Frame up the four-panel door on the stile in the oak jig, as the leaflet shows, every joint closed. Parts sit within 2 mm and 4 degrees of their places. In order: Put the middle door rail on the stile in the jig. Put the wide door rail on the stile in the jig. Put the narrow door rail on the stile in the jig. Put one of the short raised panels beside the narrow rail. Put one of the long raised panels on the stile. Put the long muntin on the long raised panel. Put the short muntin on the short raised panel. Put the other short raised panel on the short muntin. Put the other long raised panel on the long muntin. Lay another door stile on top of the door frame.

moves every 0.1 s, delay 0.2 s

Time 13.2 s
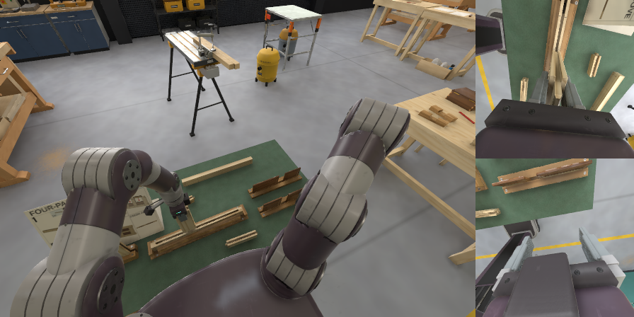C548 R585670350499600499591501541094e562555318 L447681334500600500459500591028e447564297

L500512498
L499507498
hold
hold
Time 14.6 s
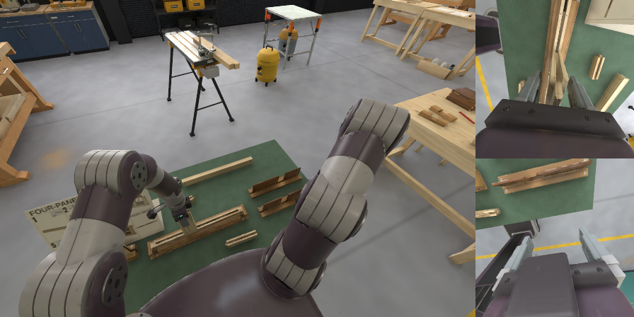C548 R585670350499600499591501541094e562555318 L447686334500600500459500591054e447568300

hold
L499484499
L498468498
L493458496
L485457494
L471464489
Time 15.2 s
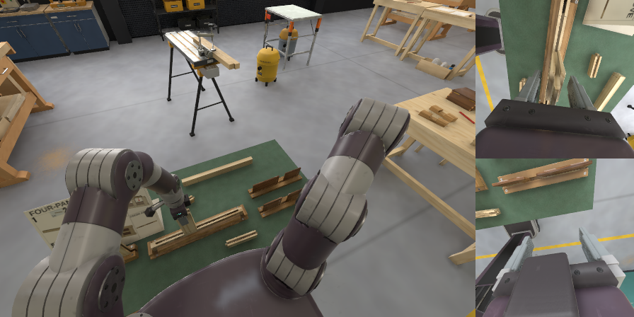C548 R585670350499600499591501541094e562555318 L447680333500600500459500591054e447563297

L459476484
L452486481
L450492480499500500500
L449496479
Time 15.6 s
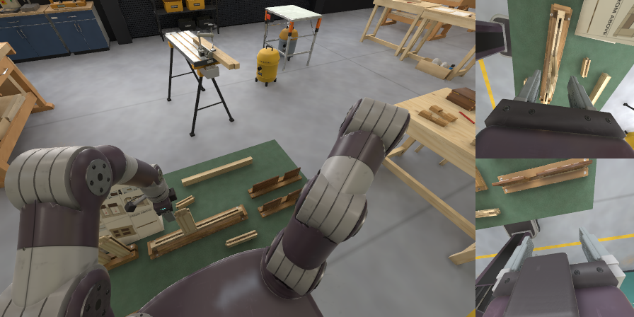C548 R585670350499600499591501541094e562555319 L436666330500600501459500591054e441553288

L449498480
L449501480
L449503479
L449505479
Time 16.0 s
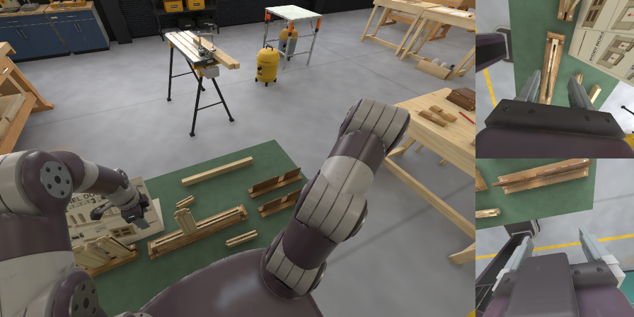C548 R585670350499600499591501541094e562555319 L416663322501600500459500591054e430551282

L449506480500501501500
L449506480
L449506479
L450506480
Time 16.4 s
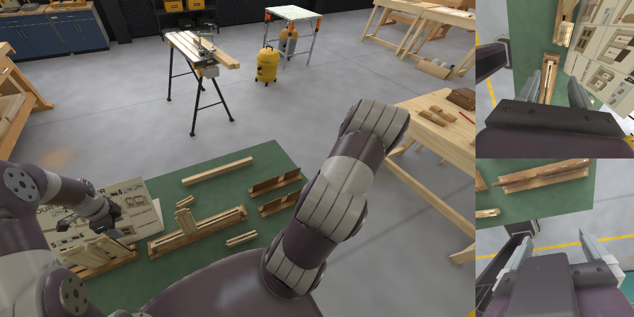C548 R585670350499600499591501541094e562555319 L395665314501600500459500591054e419554279

L450505480
L453504481
L457503483
L465502486
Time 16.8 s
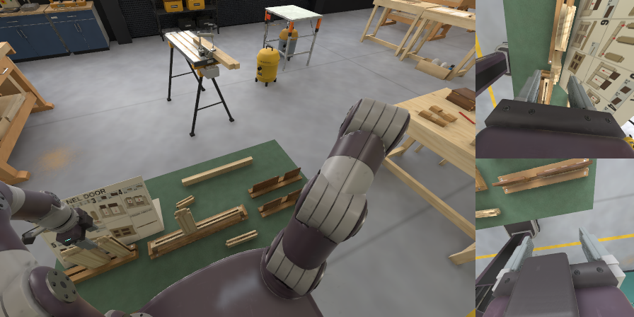C548 R585670350499600499591501541094e563555319 L375668306501600500460500592054e407558276

L473501489
L485500493
hold
hold
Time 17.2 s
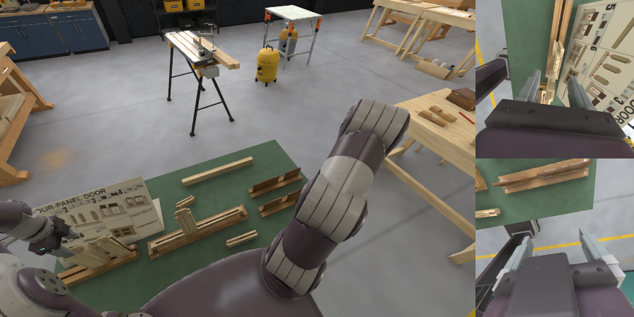C548 R585670350499600499591501541094e563555319 L360669301501600500460500592054e399563273

hold
hold
hold
L499517498
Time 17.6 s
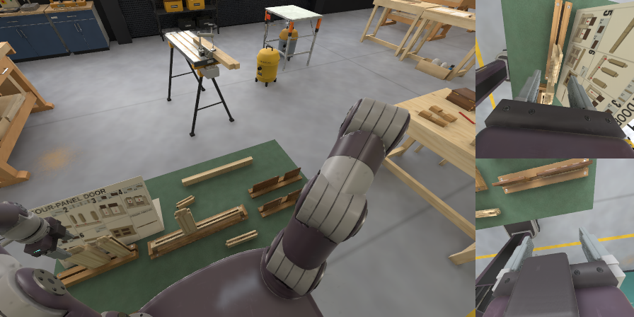C548 R585670350499600499591501541094e563555319 L358669300500600500460500591054e398563272

L498533497501499500500
L498541497
L499537498
L501531498
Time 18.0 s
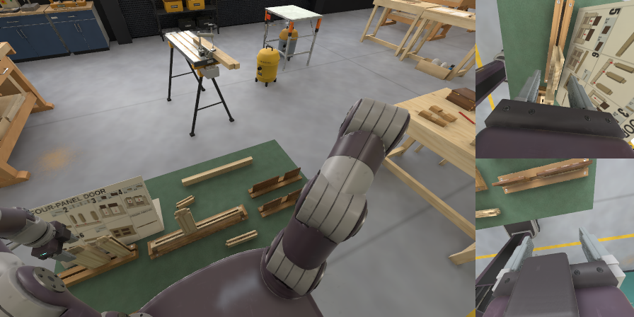C548 R585670350499600499591501541094e562555319 L358678300500600500459500591054e395567274

L501523499
L500512499
hold
hold
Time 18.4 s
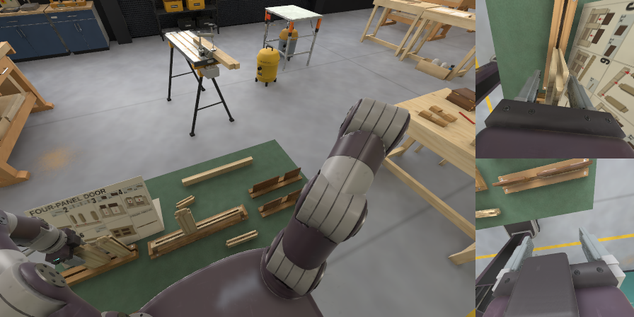C548 R585670350499600499591501541094e563555319 L358690299500600501459500591054e391577276

hold
L501500499500500500460
L501500499500500500460
L500499499500500500460
L500499499500500500490
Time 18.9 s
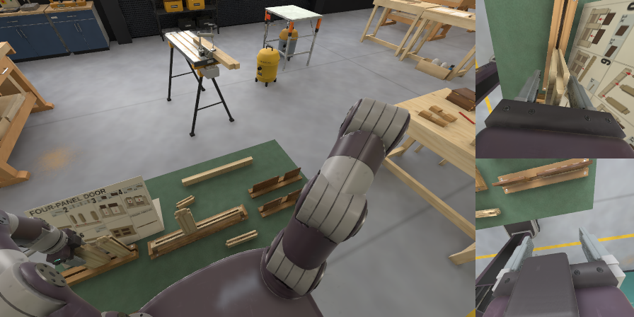C548 R585670350499600499591501541094e563555319 L358690299500600501459499591043e391577276

L500499499500500500490
L500499499500500500490
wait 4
L500487499
L500474499
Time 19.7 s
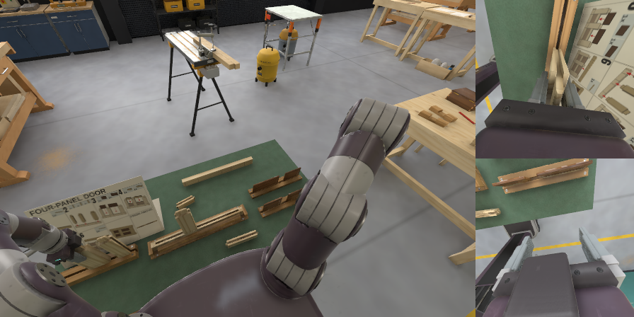C548 R585670350499600499591501541094e563555319 L358691299500600500459500591028e391577276

L502465498
L506462495
Re500500499 L518463488e518465489
L532466483
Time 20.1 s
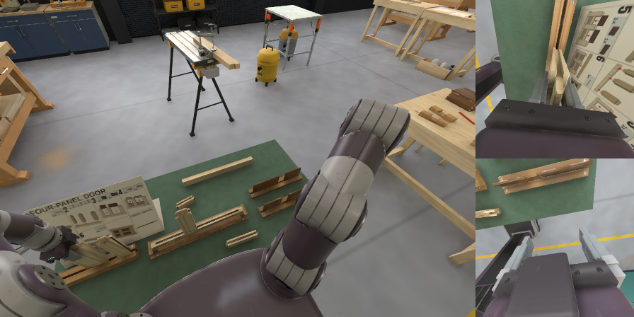C548 R586670350499600499591501541094e563555319 L358680299500600501459500591028e396568273

L545475484500500500500
L552483490
L555489499
L555493506
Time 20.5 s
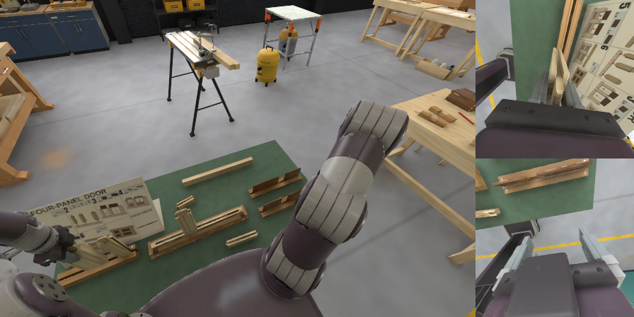C548 R586670350499600499591501541094e563556319 L373669293499600501459499591028e408554269

L555496511
L554498514
L554498517
L554499518
